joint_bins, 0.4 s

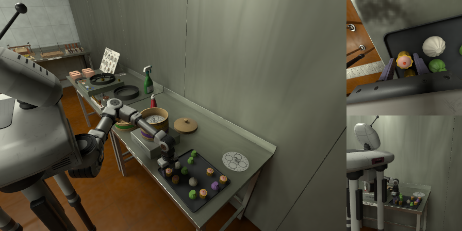R joints -57 99 104 128 92 74 16, 614 -31 30, 0 0 -100, 100 7 0, 49. Torso joints 683. Base. Camera 267 -607 872, 46 69 -56, 83 -56 -1

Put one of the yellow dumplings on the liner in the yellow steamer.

128 128 128 128 128 128 128 83 128 128 128 128
